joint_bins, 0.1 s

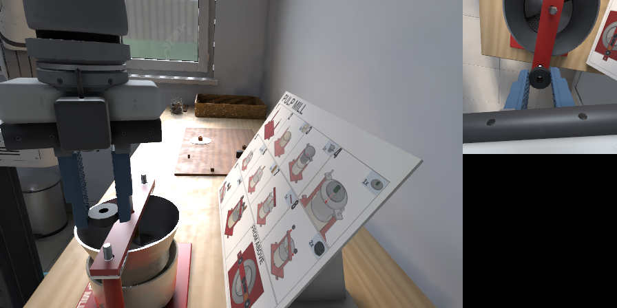R joints 54 43 77 0 60 -161, 436 -516 1053, 0 0 -100, 96 29 0, 26. Torso joints 591. Base. Camera 541 -743 1202, 7 93 -36, 100 -5 6

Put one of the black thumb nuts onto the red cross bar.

128 129 129 128 126 128 1 128 128 128 128
